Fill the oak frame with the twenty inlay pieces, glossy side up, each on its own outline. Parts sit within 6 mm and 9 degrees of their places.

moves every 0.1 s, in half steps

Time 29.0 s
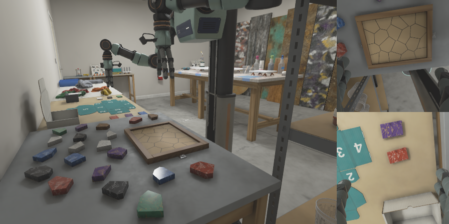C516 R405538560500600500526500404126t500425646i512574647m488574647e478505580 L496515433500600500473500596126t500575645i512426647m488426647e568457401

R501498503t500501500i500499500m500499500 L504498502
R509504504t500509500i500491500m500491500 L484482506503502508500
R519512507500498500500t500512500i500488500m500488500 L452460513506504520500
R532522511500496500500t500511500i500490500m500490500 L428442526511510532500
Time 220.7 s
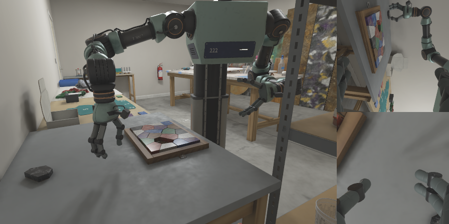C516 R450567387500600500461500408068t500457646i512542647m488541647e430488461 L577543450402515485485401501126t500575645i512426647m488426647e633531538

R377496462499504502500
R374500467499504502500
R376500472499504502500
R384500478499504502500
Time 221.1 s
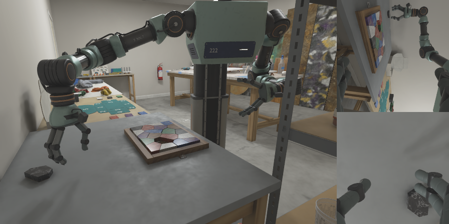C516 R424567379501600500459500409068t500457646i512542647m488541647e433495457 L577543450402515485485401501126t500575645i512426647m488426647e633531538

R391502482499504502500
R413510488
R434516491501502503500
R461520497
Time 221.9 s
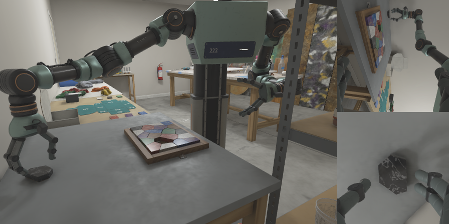C516 R402572376500600500456500410068t500457646i512542647m488541647e441503444 L577543450402515485485401501126t500575645i512426647m488426647e633531538

hold
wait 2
R504496502
hold
R502496501
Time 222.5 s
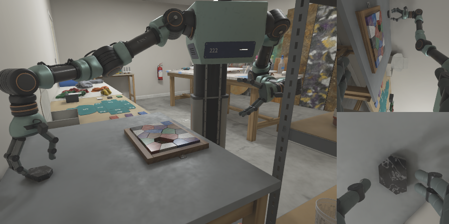C516 R402572376500600500456500410068t500457646i512542647m488541647e441503445 L577543450402515485485401501126t500575645i512426647m488426647e633531538

hold
hold
R504514502500502500500t500504500i500496500m500496500
R505528503t500505500i500495500m500495500
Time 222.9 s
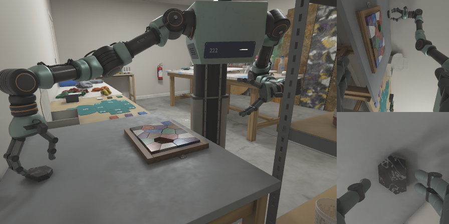C516 R402573376500600500456500410067t500457646i512541647m488541647e441504444 L577543450402515485485401501126t500575645i512426647m488426647e633531538

R504528502t500505500i500495500m500495500
R502518501t500505500i500495500m500495500
Rt500505500i500495500m500495500
Rt500505500i500495500m500495500
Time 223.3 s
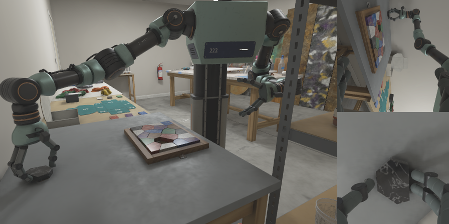C516 R403578376500600500456500410054t500464646i512535647m488535647e443506443 L577543450402515485485401501126t500575645i512426647m488426647e633531538

Rt500505500i500495500m500495500
Rt500505500i500495500m500495500
Rt500502500i500495500m500499500
Ri500499500m500499500
Rt500506498i500497499m500496499
